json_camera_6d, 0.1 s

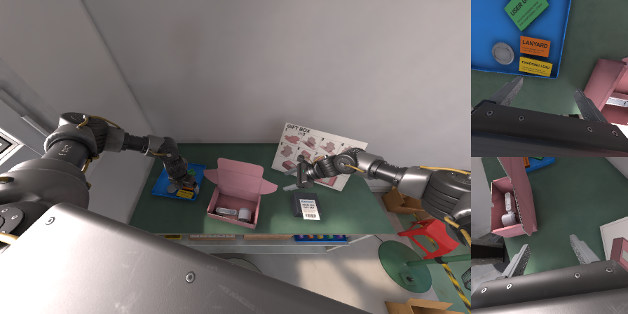R 248 114 758, -60 38 71, 25 -75 61, 78. L -249 164 809, 0 63 78, 97 20 -16, 101. Base. Camera 1625, 0 -63 -78
{"right": {"position": [0.248, 0.114, 0.758], "rotation": [-0.762, -0.541, -0.356, 0.248, -0.751, 0.612], "gripper": 0.078}, "left": {"position": [-0.249, 0.164, 0.809], "rotation": [0.258, -0.749, 0.610, 0.966, 0.199, -0.165], "gripper": 0.101}, "base": [0.000, 0.000, 0.000]}

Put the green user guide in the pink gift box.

{"right": {"position": [0.249, 0.114, 0.759], "rotation": [-0.762, -0.542, -0.356, 0.248, -0.751, 0.613], "gripper": 0.078}, "left": {"position": [-0.261, 0.145, 0.831], "rotation": [0.095, -0.772, 0.628, 0.995, 0.072, -0.062], "gripper": 0.101}, "base": [0.000, 0.000, 0.000]}
